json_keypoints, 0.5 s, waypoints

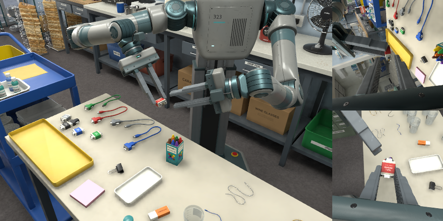R 558 -325 219, 49 44 -75, 49 -85 -18, 30. L 589 -266 234, -25 -91 -34, 19 30 -93, 32. Camera 1348 -316 680, -84 2 -54, 3 100 0
{"right": {"points": [499.3, -377.8, 309.1, 545.6, -303.3, 223.5, 570.2, -345.8, 214.4]}, "left": {"points": [618.6, -156.9, 275.3, 593.9, -258.0, 210.1, 584.0, -273.6, 258.8]}}

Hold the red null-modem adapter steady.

{"right": {"points": [499.6, -376.7, 309.6, 553.5, -314.4, 221.7, 563.9, -332.1, 218.0]}, "left": {"points": [614.8, -170.1, 268.8, 590.0, -271.3, 203.9, 580.9, -287.0, 252.6]}}
